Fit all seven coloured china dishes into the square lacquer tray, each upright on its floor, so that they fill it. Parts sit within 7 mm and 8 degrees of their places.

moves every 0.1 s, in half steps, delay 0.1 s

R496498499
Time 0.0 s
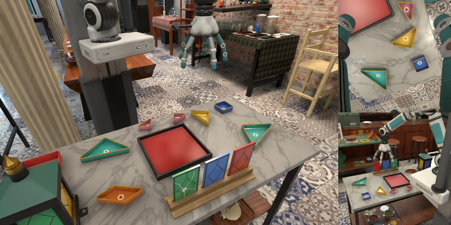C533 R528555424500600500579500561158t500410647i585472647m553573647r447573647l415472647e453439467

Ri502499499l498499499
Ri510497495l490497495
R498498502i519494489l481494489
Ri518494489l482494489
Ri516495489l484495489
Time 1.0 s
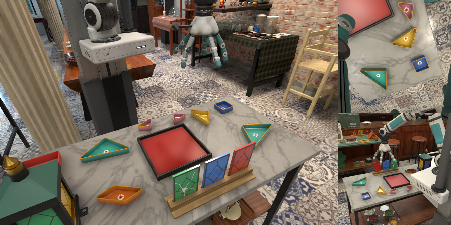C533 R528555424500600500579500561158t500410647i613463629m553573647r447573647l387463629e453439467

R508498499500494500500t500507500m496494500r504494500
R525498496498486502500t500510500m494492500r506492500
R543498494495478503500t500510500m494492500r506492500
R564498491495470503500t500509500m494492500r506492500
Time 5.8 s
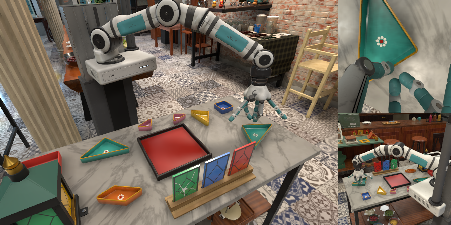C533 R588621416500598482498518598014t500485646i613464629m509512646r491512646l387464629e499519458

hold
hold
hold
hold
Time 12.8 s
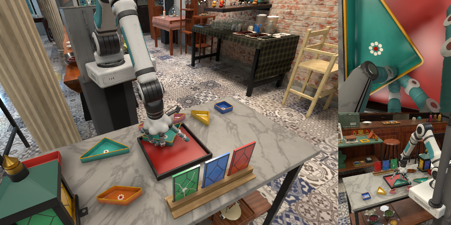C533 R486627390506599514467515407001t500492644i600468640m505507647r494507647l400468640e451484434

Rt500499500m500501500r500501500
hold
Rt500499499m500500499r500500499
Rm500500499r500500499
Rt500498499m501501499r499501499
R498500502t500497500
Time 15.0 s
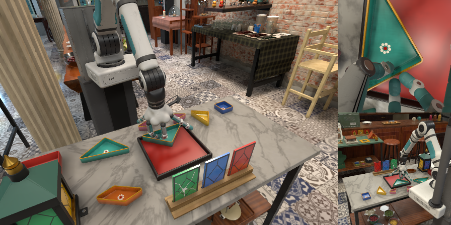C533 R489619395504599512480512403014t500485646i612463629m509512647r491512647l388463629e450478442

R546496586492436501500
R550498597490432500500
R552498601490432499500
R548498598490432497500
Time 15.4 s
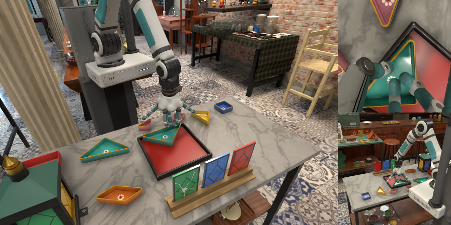C533 R499619415499600505530505405014t500485646i612463629m509512647r491512647l388463629e455474453

R545498590492434497500
R534502570494448497500
R523504548497462495500
R510510526498480498500
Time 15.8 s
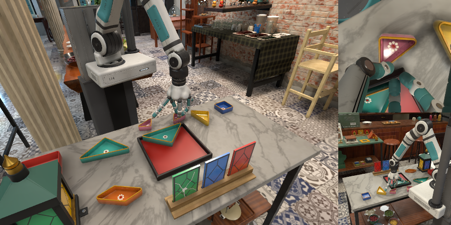C533 R508619431500600499565499424014t500485646i612463629m509512647r491512647l388463629e458472462

R503512509500492498500
R500508502
hold
hold
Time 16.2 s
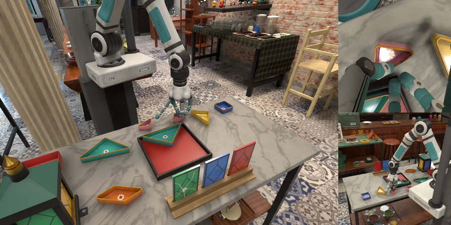C533 R508621432501600499568499427014t500485646i612463629m509512647r491512647l388463629e460473462

hold
R498502500
R498506498
R498516498
R498522500t500501501m498499500r502498500
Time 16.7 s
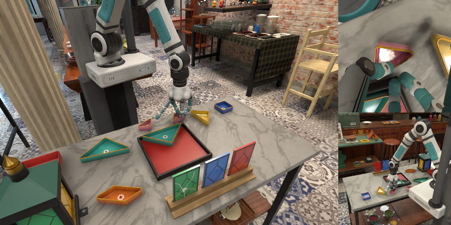C533 R508622432501600499568499427014t500485646i612463629m509512647r491512647l388463629e460474461

R498522500t500504501m496496500r504495500
R498518500500500500500t500505500
R496512501t500506499m497495499r504494499
Rt500500499m496494501r505493501
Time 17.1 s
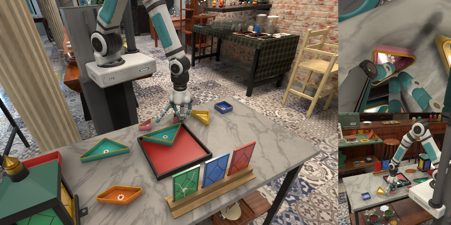C533 R508627432501600500568499427008t500488647i612463629m507510647r493509648l388463629e464476459

Rt500501499r504496500
R498502500t500514492i499501501m491489491r509488490l501501501
Rt500527481i496502504m484481479r516480478l504502504
Rt500534472i494502505m480475471r520474470l506502505
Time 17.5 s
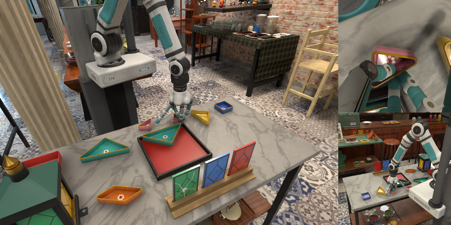C533 R508628432501600500568499427003t500490646i612464630m506506649r494506649l388464630e464477459

R498496502t500531473i494502505m481475473r519474472l506502505
R498488502t500530475i494502505m481474474r519473473l506502505
R498478500i494502505l506502505
R499458496500494500500t500529476i494502505l506502505
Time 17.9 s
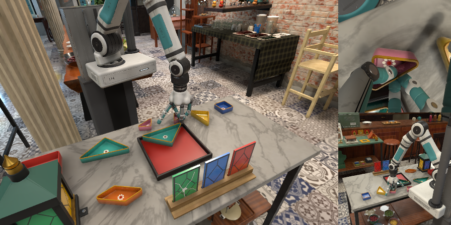C533 R508626432501600500568499427001t500493645i605466636m506507647r495507647l395466636e463476460

R499440492500486500500
R503440480500468500500
R507454469500450500500
R511474455500436500500
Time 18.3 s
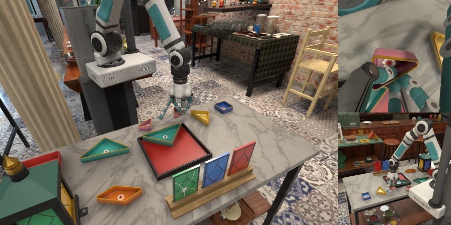C533 R509615429501600500580499440001t500493645i600468640m506507647r495507647l400468640e457471462

R514490447500426500500
R512498445500424500500
R512498447500424500500
R512496449498424500500
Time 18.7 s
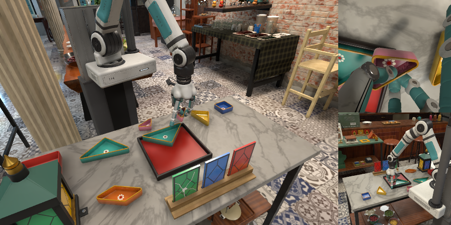C533 R512613419501600500598499483001t500493645i600468640m506507647r495507647l400468640e458473458

R511498453498428500500
R508500463500442500500
R506504475500458500500
R502508486498476500500
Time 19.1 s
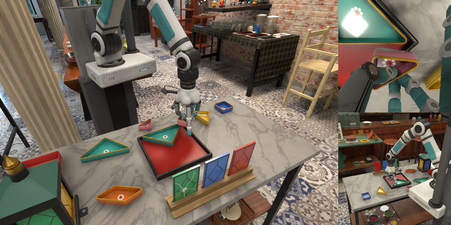C533 R515614409500600501594499534001t500493645i600468640m506507647r495507647l400468640e460477453

R499512496
hold
hold
R498498500
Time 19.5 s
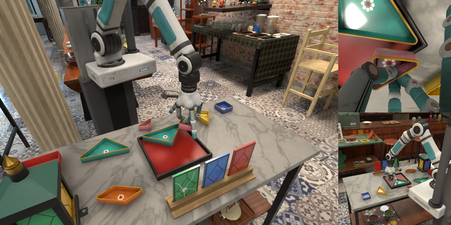C533 R515616407500600500590500543001t500493645i600468640m506507647r495507647l400468640e462478451

hold
hold
R494498501503500496500
R492498501503500494500
R492500499501498494500
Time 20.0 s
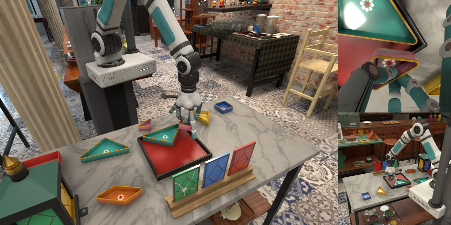C533 R515616407502600501590497543001t500493645i600468640m506507647r495507647l400468640e461478451

R494504499501498494500
R496512501
R498520502
R498528500m481475475r520473473
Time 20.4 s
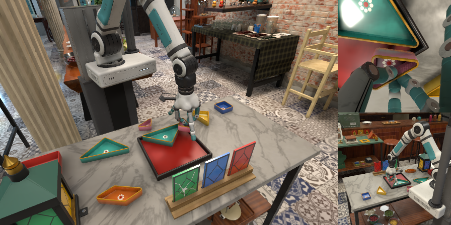C533 R515618407505600502590495544001t500493645i600468640m506507647r495507647l400468640e461478450

R498530500
R498526502
R497520504
R497510504
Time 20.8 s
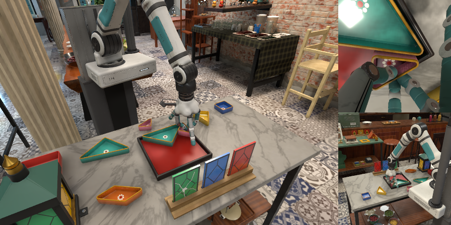C533 R515625407505600502590495544001t500493645i600468640m506508647r495507647l400468640e464481448

R497504506t500523483m485480483r516479481
R497504508t500508495m495493495r506492495
Rt500500499m500501500r500501500
Rt500500499r500501500
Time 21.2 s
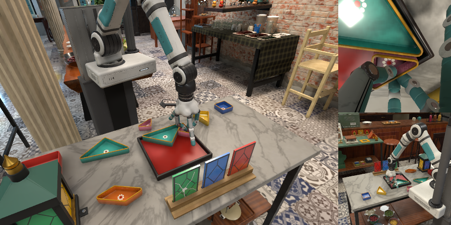C533 R515625408505600501590495544003t500491645i600468640m506508647r494507648l400468640e464482448

Rt500501499m501501500r500502500
Rt500501499m501501500r500502500
Rt500499499m502503500r499504500
Rt500498498m502504500r498505500
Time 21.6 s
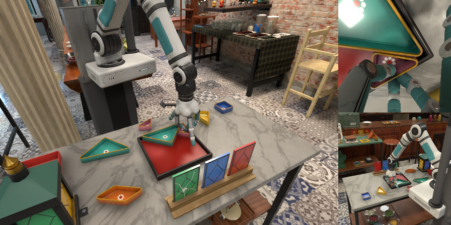C533 R515625408505600501590495544006t500489646i600468640m507508647r493508647l400468640e464482448

Rt500498499r498506501
Rr498506501
Rt500501500m502503502r498506502
R498498502m502503502
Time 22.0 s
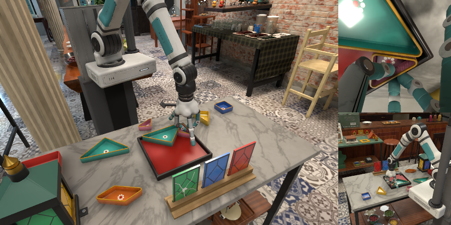C533 R515625408505600501590495544010t500487644i600468640m507510646r492511646l400468640e464482448

Rt500502500m503504502
R498498502r499504502
Rm502503502r499503502
hold
Rr499502502
R498498502r500501501
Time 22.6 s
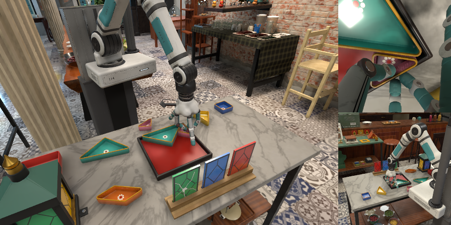C533 R515625408505600502590495544013t500489644i600468640m509512647r491514648l400468640e464482448

R498490502r500501501
R494480501r500500501
R484468498500498502500t500499501i505498496m500500499r499500499l495498496
R468464495500492502500t500498502i506498496m499499499r500498499l494498496
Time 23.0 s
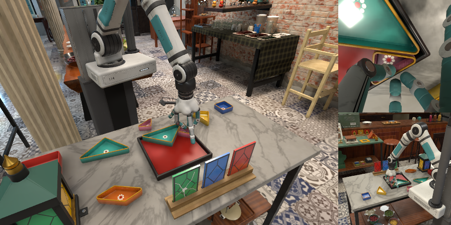C533 R513621408504600502589496545014t500488645i600467640m510513648r491514649l400467640e462479449

R443476489499486504500t500497502i510497492m499499499r500498499l490497492
R419490486497482506500r500499499
R401498483495478507500r500499499
R392500482495476507500t500499500i504498496l496498496
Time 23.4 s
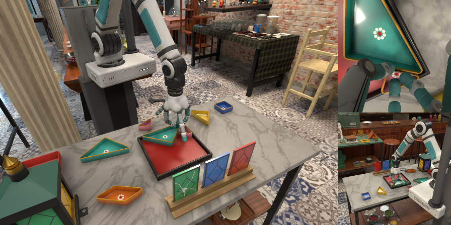C533 R500618406501600500584499554014t500486646i609465633m509513647r491512647l391465633e456476450

R388500481495476507500i503499497l497499497
R386498481493476509500
R386498481493476509500i503499497l497499497
R386500481493476507500
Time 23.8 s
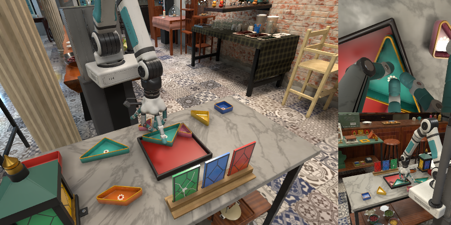C533 R476618401496600496573506569014t500485646i610464632m509513647r491512647l390464632e447472450

R386500481493476507500
R388498481493476507500i503499497l497499497
R392498482493476507500
R399500483493478507500
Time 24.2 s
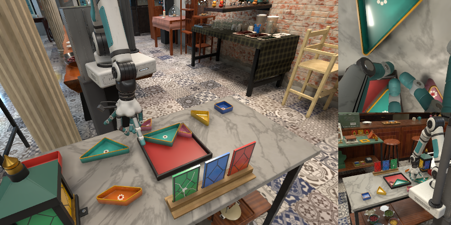C533 R452619397493599490559512580014t500485646i611464631m509513647r491512647l389464631e437469450

R421502488493482505500
R447504492495486503500
R471508494495492503500
R488512498
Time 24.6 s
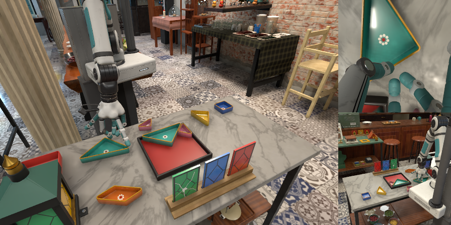C533 R437619394492599485548517586014t500485646i611464631m509513647r491512647l389464631e430468450

R496508499
hold
R498498500500500500500
R500498502
hold
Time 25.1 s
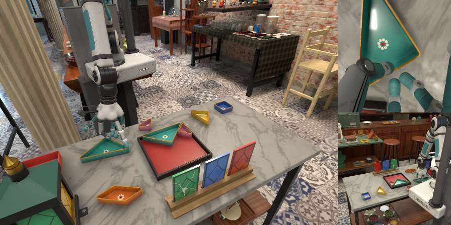C533 R436621393492598484547518586014t500485646i611464631m509513647r491512647l389464631e430469448

R500500502
R498504502
R498508502
R500518502
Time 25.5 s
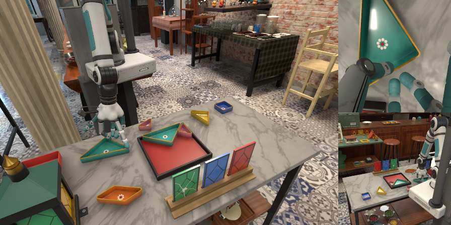C533 R436622394492598485547518586014t500485646i611464631m509513647r491512647l389464631e430469447

R499524504t500501500i502500498m498497499r501499500l499500498
R499526504t500505500m496495499r503496500
R500520502
R498512500t500505500i502499498m497496500r503496500l497499497
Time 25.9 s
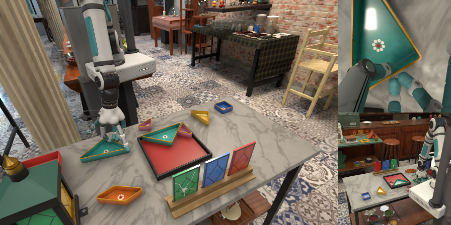C533 R436627394492598485547518586009t500488647i611465631m507510647r492510647l391465632e431472443

R498506502t500499500m497496500r504495500
Rm499500500r505494502
Rt500513492i501500499m493490492r508490492l498499498
Rt500527482i498501502m486482483r515481481l501500501
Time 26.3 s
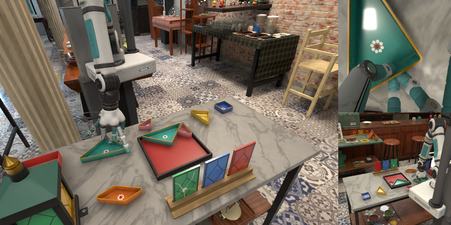C533 R436628394492598484547518586004t500488647i611464631m506507647r494506650l390465632e432473442

Rt500534472i495502505m481476475r519475470l504501503
R498496500t500532474i493502506m482477477r519476473l506502505
R498488500i493502506m483476477l506502505
R500478500500502500500i494502504r519476475l506502505
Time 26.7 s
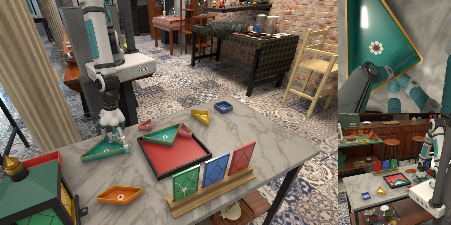C533 R436628394492598485547517586001t500492645i606466636m505506646r494507647l395466636e431473441

R507456497500506500500i496501503m483475476
R517436494498514500500i496501502
R538438488498528502500i495501503
R562454479500544502500i497501502
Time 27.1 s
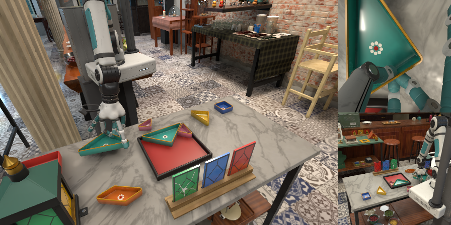C533 R439618393490598485554518582001t500492645i599468640m505506646r494507647l400467640e430469449

R584476468500558500500i496501503r519476476
R595492462500564500500
R601498462500566500500i499500500m482475475
R603498463500568500500i503499498
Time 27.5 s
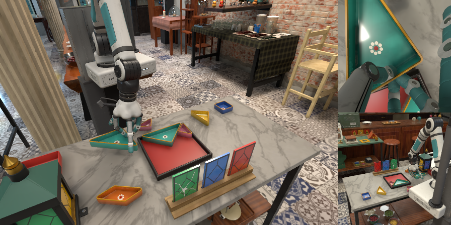C533 R457614386484598491584518552001t500492645i596469643m505506646r494507647l400467640e438470448

R601498462500568500500
R599498462498568500500i500501500r518477477
R596498464498566500500i500501500
R588498467498562498500
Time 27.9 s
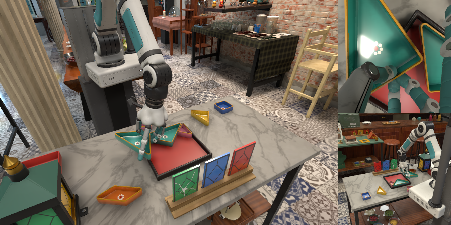C533 R480614378481598500598519503001t500492645i597469642m505507646r494507647l400467640e450479440

R569500474500552498500i499500500m482474474
R545502481500538500500
R524508489500520500500t499531474i497500501
R507510497498508500500t499531474i496501502r518478478
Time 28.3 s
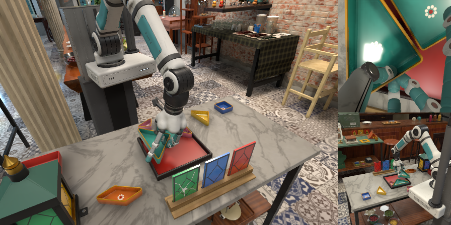C533 R494615373483598506594518470001t500492645i596469642m505507646r494507647l400467640e458488434

R498506500
Rt499531474i496501502
hold
hold
R498498500503502496500t499530474i497501501m482473473
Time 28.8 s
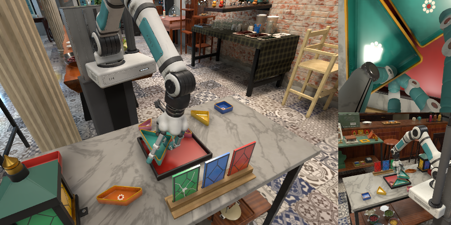C533 R495616373483598506593518468001t500492645i591470644m505507646r494507647l400467640e459489433

R496498499505502493500
R494498499503502492500
R494502501503502492500
R496512501503502494500t499531474m481473472r518479479
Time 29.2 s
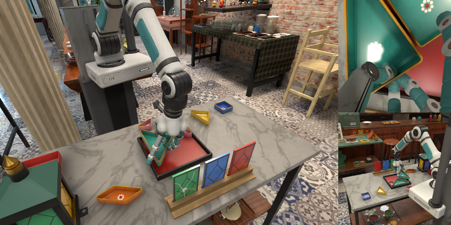C533 R494617373488599508593514467001t500492645i588471645m505507646r494507647l400467640e457489432

R498520500
R498528500
R498530502t499530475
R498526502t499530474
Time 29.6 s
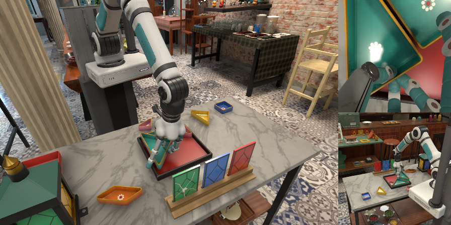C533 R494622373490599509593513466001t500492645i588471645m505507646r494507647l400467640e458492429

R498520502t499530474r518479480
R495512503t499530474m481473471
R493504505t499524482m485478480r514484486
R493498505t500509495m494492494r505494496
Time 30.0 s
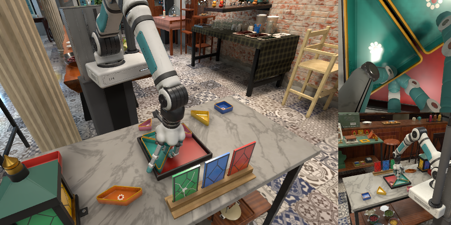C533 R494627373490599509593513466001t500492645i588471645m505507646r494507647l400467640e459494428

Rt500499500m501500500r500500499
R496500501r500500499
Rt500499499m500500499r500500499
Rm500500499r500500499
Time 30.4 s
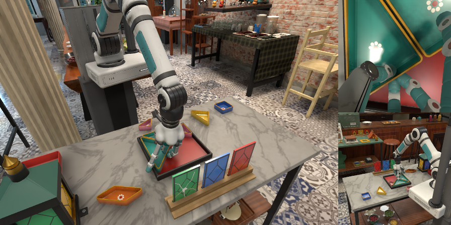C533 R493627374490599509593513466005t500490646i588471645m506508646r493509648l400467640e459493428

Rt500498499m501502499r499502499
Rt500497500m502503500
hold
Ri509497495r499502500l495498496
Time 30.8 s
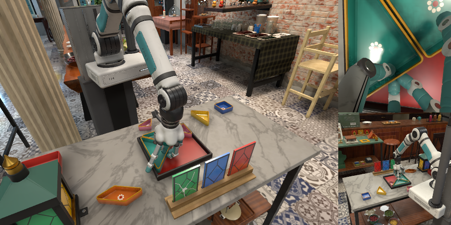C533 R493627374490599509593513466010t500487645i588471645m507510645r491511647l400467640e459493428

Rt500499501i516495491m501501501l493498495
R498494500i516495491l490497492
R498492500t500499501i512496492m501501501l494498495
Ri510497492l496499496
